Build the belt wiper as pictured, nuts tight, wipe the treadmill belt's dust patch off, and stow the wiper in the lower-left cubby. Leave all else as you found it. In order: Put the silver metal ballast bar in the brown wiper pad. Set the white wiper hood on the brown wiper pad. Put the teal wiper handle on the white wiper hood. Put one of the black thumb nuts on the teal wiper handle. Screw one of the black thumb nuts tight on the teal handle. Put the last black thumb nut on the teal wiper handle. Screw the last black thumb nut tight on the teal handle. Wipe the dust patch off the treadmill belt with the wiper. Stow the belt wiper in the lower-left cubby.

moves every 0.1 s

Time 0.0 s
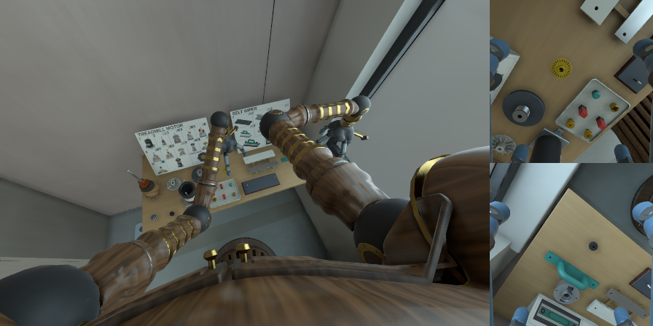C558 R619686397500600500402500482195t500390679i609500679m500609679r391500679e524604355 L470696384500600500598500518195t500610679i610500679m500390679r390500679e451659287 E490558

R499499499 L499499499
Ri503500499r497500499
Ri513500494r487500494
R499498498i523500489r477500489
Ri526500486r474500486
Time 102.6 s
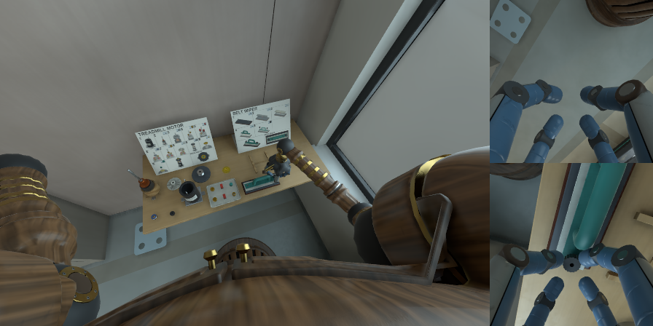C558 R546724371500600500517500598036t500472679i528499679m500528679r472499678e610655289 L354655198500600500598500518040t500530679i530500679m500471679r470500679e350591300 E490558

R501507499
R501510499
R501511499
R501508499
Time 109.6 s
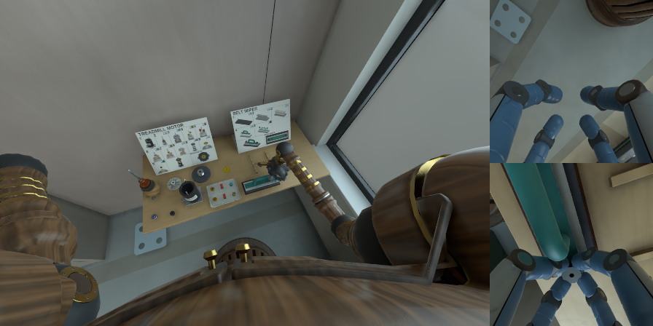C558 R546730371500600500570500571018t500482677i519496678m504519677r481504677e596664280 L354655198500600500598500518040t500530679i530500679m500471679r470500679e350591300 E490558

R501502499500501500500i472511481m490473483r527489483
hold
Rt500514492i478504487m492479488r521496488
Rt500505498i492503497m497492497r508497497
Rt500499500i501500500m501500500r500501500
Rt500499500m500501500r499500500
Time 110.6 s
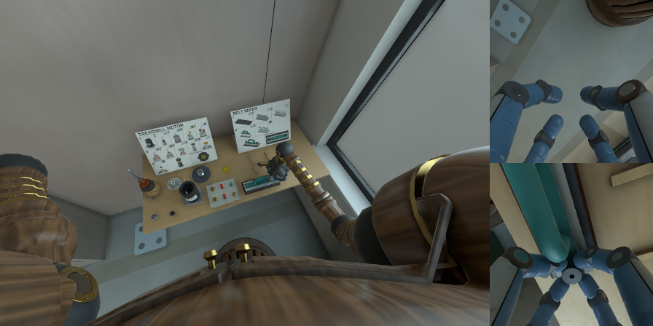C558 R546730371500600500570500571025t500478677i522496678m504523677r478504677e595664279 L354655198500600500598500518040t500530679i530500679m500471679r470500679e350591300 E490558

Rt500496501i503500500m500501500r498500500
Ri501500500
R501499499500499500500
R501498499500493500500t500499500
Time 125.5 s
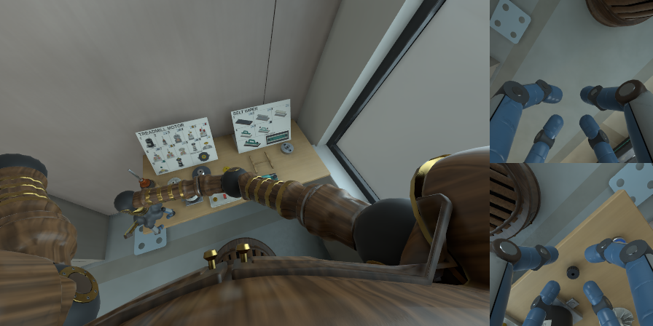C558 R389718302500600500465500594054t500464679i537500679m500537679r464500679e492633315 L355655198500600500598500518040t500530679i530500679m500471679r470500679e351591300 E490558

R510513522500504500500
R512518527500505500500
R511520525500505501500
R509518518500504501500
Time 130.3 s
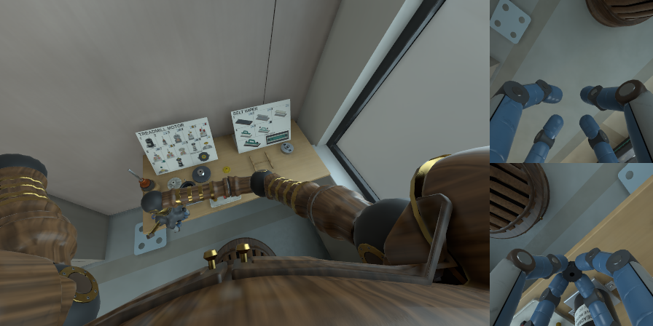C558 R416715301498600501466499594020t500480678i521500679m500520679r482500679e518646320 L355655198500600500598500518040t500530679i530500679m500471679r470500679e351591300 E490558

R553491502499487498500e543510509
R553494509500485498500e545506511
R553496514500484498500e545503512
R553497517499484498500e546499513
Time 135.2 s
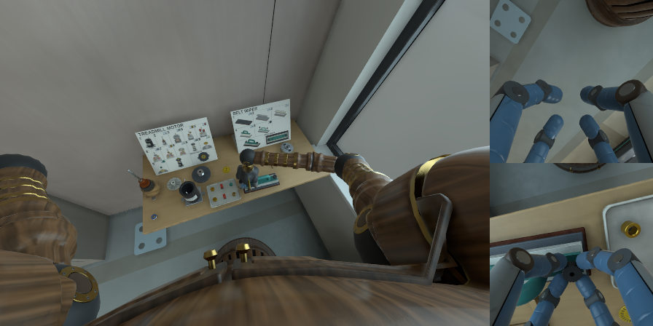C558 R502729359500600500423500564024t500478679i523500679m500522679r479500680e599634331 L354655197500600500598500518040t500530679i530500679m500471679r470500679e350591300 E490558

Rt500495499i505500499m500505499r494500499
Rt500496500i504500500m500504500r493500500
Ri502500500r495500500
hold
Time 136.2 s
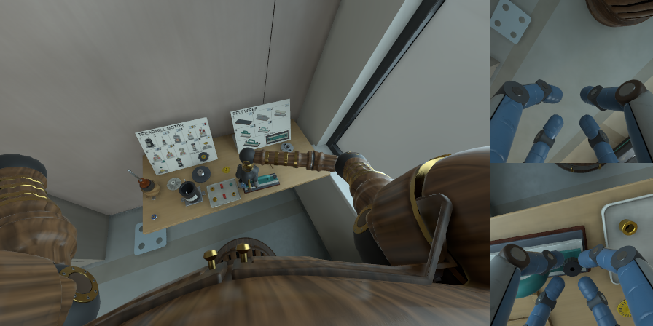C558 R502725359501600501423501564034t500473679i526500679m500526679r473500679e600633332 L354655197500600500598500518040t500530679i530500679m500471679r470500679e350591300 E490558

R499488497502500494500
R500493498501500495500
hold
hold
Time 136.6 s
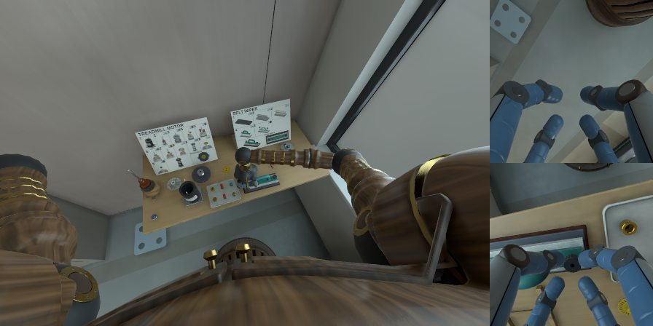C558 R502723358507600502423504563034t500473679i526500679m500526679r473500679e597632335 L354655197500600500598500518040t500530679i530500679m500471679r470500679e351592299 E490558

hold
hold
hold
Rt500505500i495500500m500495500r506500499
hold
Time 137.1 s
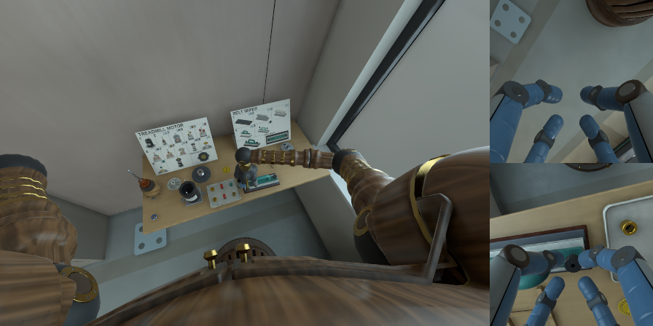C558 R502723358507600502423504563032t500474679i526500679m500526679r474500679e597632335 L354655197500600500598500518040t500530679i530500679m500471679r470500679e350591300 E490558

Rt500505500i495500500r506500500
Rt500505500i495500500m500495500r505500500
Rt500505500i495500500m500495500r505500500
Rt500505500i495500500m500495500r506500500
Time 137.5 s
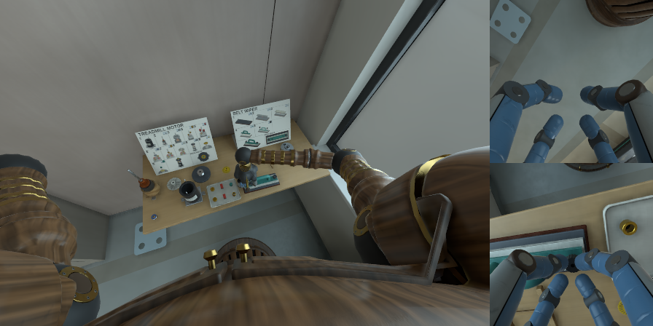C558 R502723358507600502423504563019t500481679i520500679m500520679r481500679e597632335 L354655197500600500598500518040t500530679i530500679m500471679r470500679e350591299 E490558

Rt500505500i494500500m500495500r505500500
Rt500505500i494500500m500495500r506500500
Rt500505500i494500500m500495500r506500500
Rt500505500i494500500m500494500r506500500
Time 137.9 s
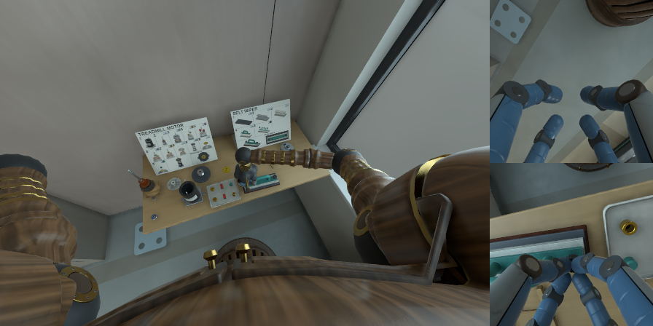C558 R502723358507600502423504563007t500487679i513500680m500514679r487500680e597632335 L354655197500600500598500518040t500530679i530500679m500471679r470500679e350591299 E490558

Rt500505499i493500499m500494499r507500499
Rt500506499m500493499
Rt500504498i494500497m500494497r506500497
Rt500506497i491500495m500492496r509500495
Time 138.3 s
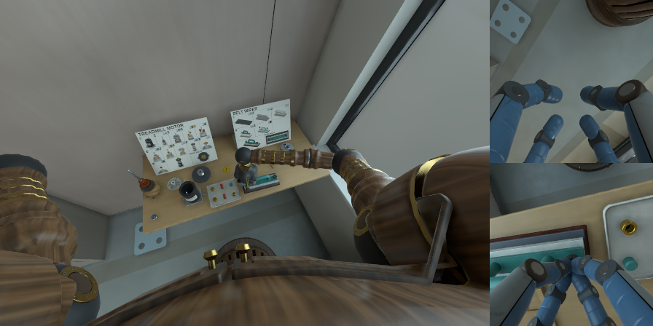C558 R502723358507600502423504563003t500489680i512500681m500512681r489500681e597632335 L354655197500600500598500518040t500530679i530500679m500471679r470500679e350591299 E490558

R501499500499488500500i490500495m500491495r510500495
R501499500498468500500t500506497e497477521
R501500499497454500500
R501500499496450499500
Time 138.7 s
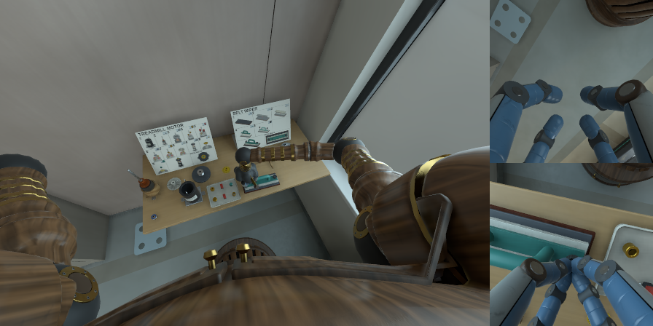C558 R501723358507600502402506517003t500489680i511500681m500512680r489500681e596623342 L354655197500600500598500518040t500530679i530500679m500471679r470500679e350591299 E490558

R501499499496450499500i492501495m500492496r508500495
R501498499497450499500e489467524
R501499499497449500500
R501499499496449500500t500505497r508500496
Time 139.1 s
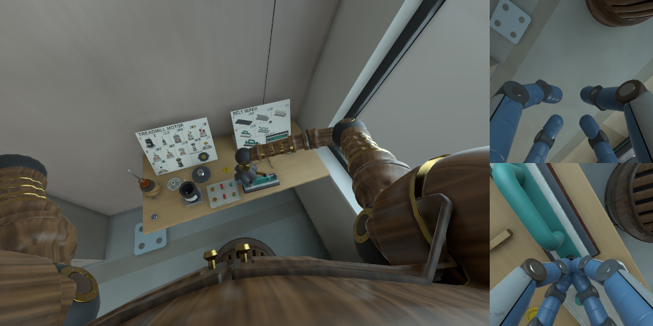C558 R502723358507600502418507443003t500489680i511500680m500512680r489501680e592610352 L354655197500600500598500518040t500530679i530500679m500471679r470500679e350592299 E490558

R501499499496450499500i492501496
R501499500496450499500m500493496e482470519
R501499500496450499500r508501496
R501499499496450499500
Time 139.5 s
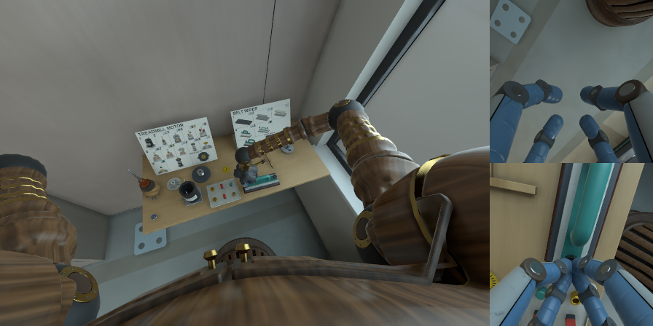C558 R501722358507600502482503402003t500489680i511500680m500512680r489501681e585596360 L354654197500600500598500518040t500530679i530500679m500471679r470500679e350591299 E490558

R501499499496450499500m499493496
R502499499497450500500t500504497e479473512
R501499499497450500500m500493496
R501499499496449499500i493501496r507500496
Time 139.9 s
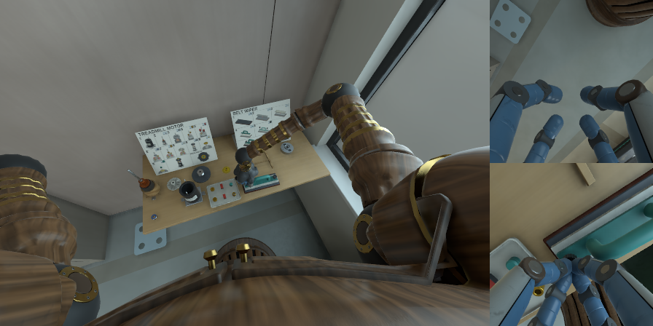C558 R501723358507600502556498417004t500489679i511501680m500512680r489501680e576585365 L354655197500600500598500518040t500530679i530500679m500471679r470500679e350591299 E490558

R501499499496450499500
R501499500497450499500
R502499499497450499500
R502499499496450499500i493500496e476479505
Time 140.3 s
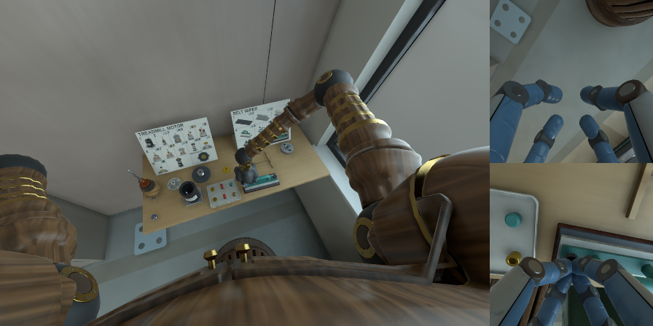C558 R502723358507600502598494480003t500489679i511501680m500512680r489501680e567576368 L355655197500600500598500518040t500530679i530500679m500471679r470500679e350592299 E490558

R501499499497461500500
R500499500499482500500
R501499499499496500500m500494496
hold
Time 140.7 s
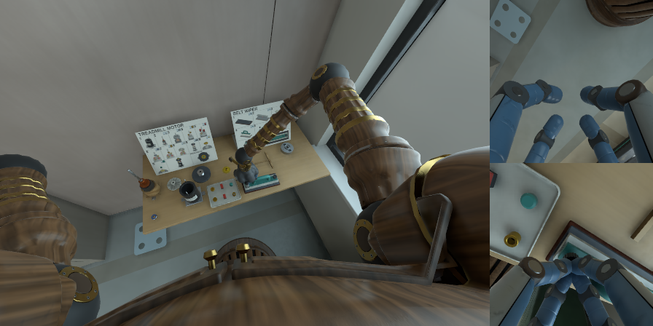C558 R502723358507600502600493506004t500489679i511500680m501512680r489501680e562572369 L355655197500600500598500518040t500530679i530500679m500471679r470500679e351592299 E490558

Ri494501496r506500496
Rt500504498
R501504499m500494497
R501512499
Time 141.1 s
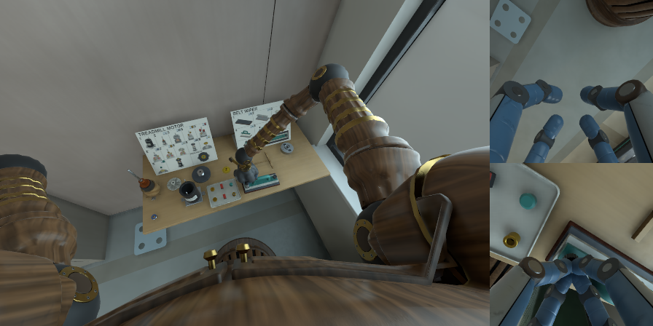C558 R501724358507600501600493506003t500489679i511500679m501512679r489501680e562573369 L355655197500600500598500518040t500530679i530500679m500471679r470500679e350592299 E490558

R501513499501512500500t500503498r506501497
R502508499503533500500t500503498i493500497r506500497
R503508499503547501500m499493496e519524495
R503508500503552501500t500504499i492500497m499492497r507499498
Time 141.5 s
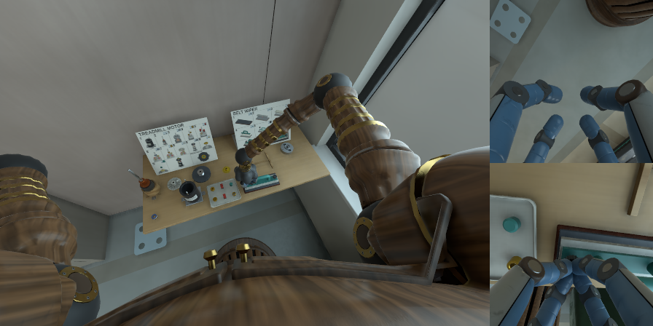C558 R501725359506600501589495455003t500490678i511501679m501513679r490502679e568579368 L355655198500600500598500518040t500530679i530500679m500471679r470500679e351592300 E490558

R503508500504553501500i492500497
R503508499504553501500
R503509499504552500500t500505498r507499497
R503509499504552500500i491500496e516532488
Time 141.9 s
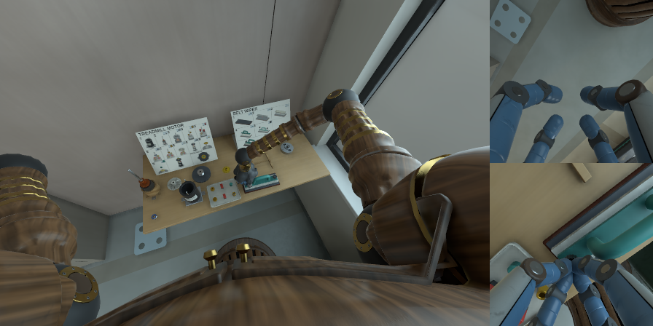C558 R501724359506600502531500405003t500489680i512500680m501512680r491501679e578589364 L355655198500600500598500518040t500530679i530500679m500471679r470500679e351592300 E490558

R503509500504553500500r507499497e516531487
R503509499503553501500m499492497r508499497e516532485
R504509499504552501500t500506497
R504509499504553500500
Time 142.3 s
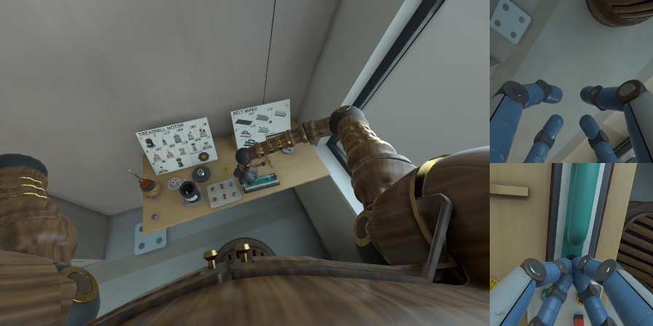C558 R501724359505600502453504412002t500489680i511500681m501511680r491501680e587601358 L355655198500600500598500518040t500530679i530500679m500471679r470500679e351592300 E490558

R504509499504555500500
R503509499504555500500e510536479
R503510499504555500500e507536478
R503510499504555500500r508499496e506538475
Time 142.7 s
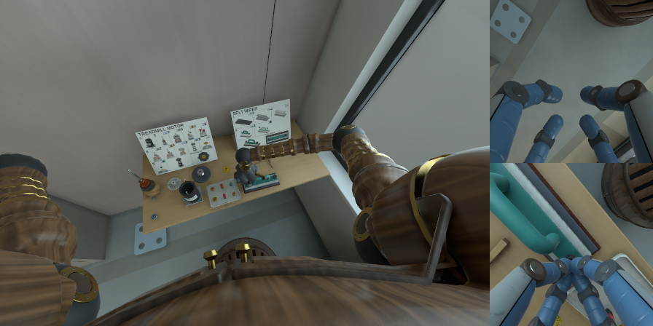C558 R501724359505600502403506475002t500489680i511499680m501511680r490501680e593615349 L354655198500600500598500518040t500530679i530500679m500471679r470500679e350591300 E490558

R503509498503555500500e505539472
R503509498503555500500t500506497m500493496r507499496e502539470
R503509498504555500500e500538469
R503509498504555499500i493502496m500494496r507499496e497538468
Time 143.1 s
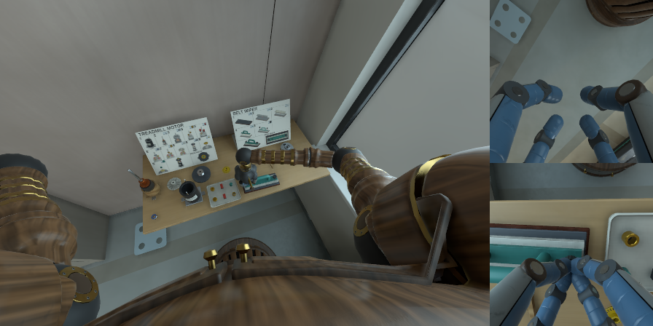C558 R501724359505600502417504555003t500489680i510499680m501511680r490500681e597630337 L354655198500600500598500518040t500530679i530500679m500471679r470500679e350592300 E490558

R503509499504555500500e494538466
R503509499504555500500t500505497e492537464
R503509499504555500500e488537463
R503509499503556500500e484536461
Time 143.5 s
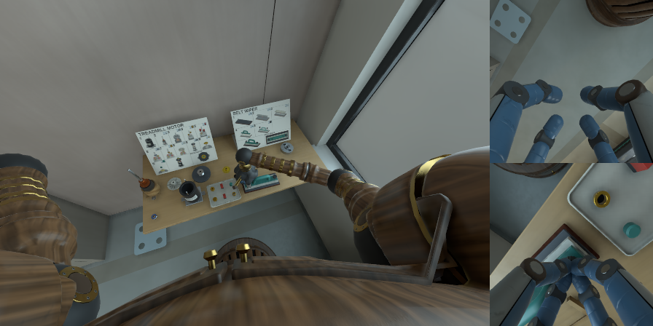C558 R501724359505600502485499599003t500489680i510500679m501512680r490501680e595646321 L354655198500600500598500518040t500530679i530500679m500471679r470500679e351591301 E490558

R503508499503556500500t500505497e481534460
R503508499504555500500r508499496e478532460
R502508499504555499500i492501497e475530460
R502508499504555499500t500506498m499492497e471527460
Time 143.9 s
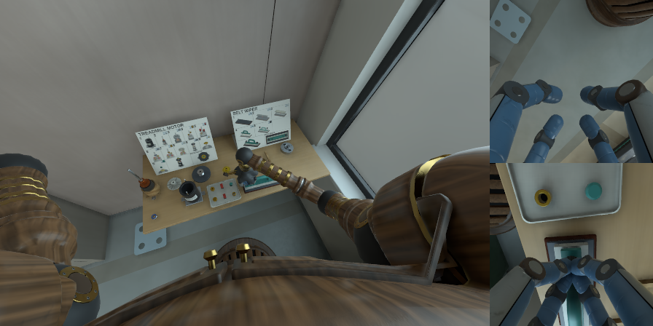C558 R501724359506600501563496577004t500489680i510500680m501512680r490501680e586660304 L354655198500600500598500518040t500530679i530500679m500471679r470500679e351591301 E490558

R502507498504551500500i492500497r508499496e471523462
R503501498503532499500
R503494499501508499500t500506497
R502494500499479499500
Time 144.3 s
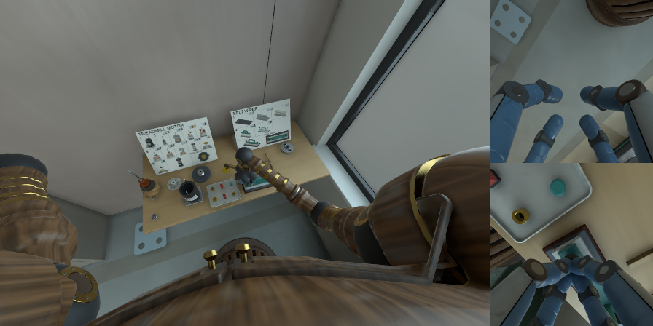C558 R501723359506600501585494553003t500489681i511500681m501512681r490501681e579666294 L355655198500600500598500518040t500530679i530500679m500471679r470500679e351591300 E490558

R502496499498456498500i491500495e524479535
R502499499497447498500e527472543
R501499499496446499500
R500499499495445500500e520469541
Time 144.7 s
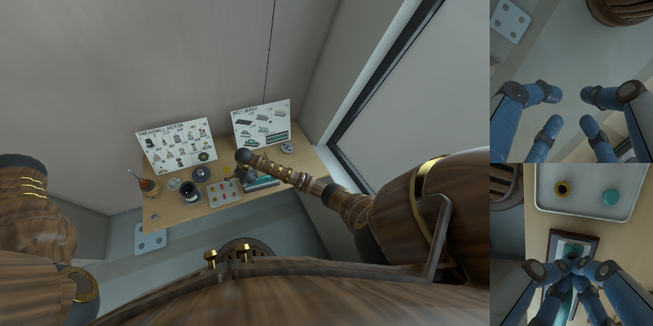C558 R501723358507600502521496598003t500489680i511500681m501512681r489501681e589655309 L354655197500600500598500518040t500530679i530500679m500471679r470500679e350591300 E490558

R501499499495445500500
R501499499496446500500
R501499499496446500500e510465539
R501499499495446499500t500506497i492500496
